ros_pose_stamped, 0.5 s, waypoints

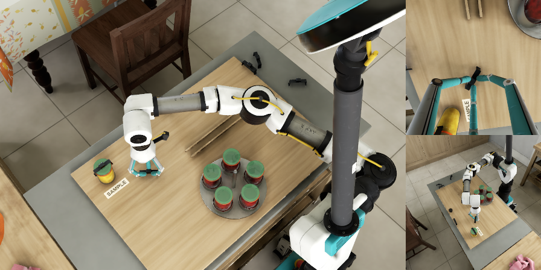R 635 231 47, 0 0 -100, -77 64 0, 18, tips 0 -14 200, 14 8 199, -13 8 200. Base. Camera 33 515 1461, 36 -32 -88, -67 -75 0
pose: {position: {x: 0.6347, y: 0.2312, z: 0.0474}, orientation: {x: 0.425, y: -0.905, z: -0.001, w: 0.001}}
gripper: {position: 0.0177}
thumb: {thumb_x: 0.0000, thumb_y: -0.0141, thumb_z: 0.2002}
index: {index_x: 0.0141, index_y: 0.0078, index_z: 0.1995}
middle: {middle_x: -0.0132, middle_y: 0.0081, middle_z: 0.2003}
base: {forward: 0.0000, left: 0.0000, turn_left: 0.000}

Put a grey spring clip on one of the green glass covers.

pose: {position: {x: 0.6342, y: 0.2312, z: 0.0488}, orientation: {x: 0.425, y: -0.905, z: -0.001, w: 0.001}}
gripper: {position: 0.0010}
thumb: {thumb_x: 0.0000, thumb_y: -0.0070, thumb_z: 0.1982}
index: {index_x: 0.0084, index_y: 0.0048, index_z: 0.1978}
middle: {middle_x: -0.0053, middle_y: 0.0034, middle_z: 0.1974}
